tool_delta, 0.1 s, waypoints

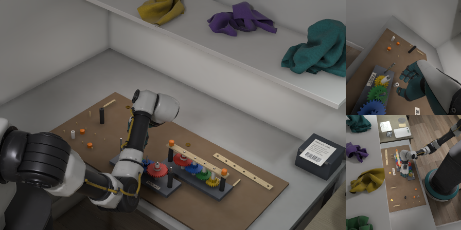R -50 1191 1442, 0 100 -1, -63 0 77, 22, tips 15 28 125, 21 65 126, 4 65 126, -13 65 122, -28 68 110. Base. Camera 1263, 3 60 80, 100 -5 0

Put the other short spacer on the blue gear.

R499504507500499495501t500500500i500501500r500500500 B500499500
